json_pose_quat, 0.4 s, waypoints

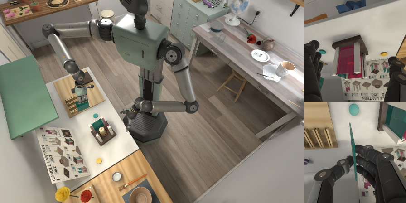R 444 -299 1055, 28 -6 -96, 43 90 7, 0, tips 0 -10 145, 23 6 146, 0 5 147, -23 5 146. L 403 46 969, 35 -36 -86, 76 65 4, 126, tips 0 76 145, 23 -74 147, 0 -74 147, -23 -74 147. Base. Camera 819 434 2105, -49 -21 -84, -44 90 3
{"right": {"position": [0.444, -0.299, 1.055], "rotation": [0.147, 0.226, 0.963, 0.002], "gripper": 0.000, "thumb": [0.000, -0.010, 0.145], "index": [0.023, 0.006, 0.146], "middle": [0.000, 0.005, 0.147], "ring": [-0.023, 0.005, 0.146]}, "left": {"position": [0.403, 0.046, 0.969], "rotation": [0.246, 0.410, 0.873, -0.093], "gripper": 0.126, "thumb": [0.000, 0.076, 0.145], "index": [0.023, -0.074, 0.147], "middle": [0.000, -0.074, 0.147], "ring": [-0.023, -0.074, 0.147]}, "base": [0.000, 0.000, 0.000]}

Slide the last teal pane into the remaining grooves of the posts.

{"right": {"position": [0.505, -0.167, 1.104], "rotation": [0.122, 0.205, 0.971, 0.026], "thumb": [0.000, 0.005, 0.137], "index": [0.023, -0.001, 0.143], "middle": [0.000, -0.004, 0.142], "ring": [-0.023, -0.003, 0.143]}, "left": {"position": [0.403, 0.047, 0.969]}}
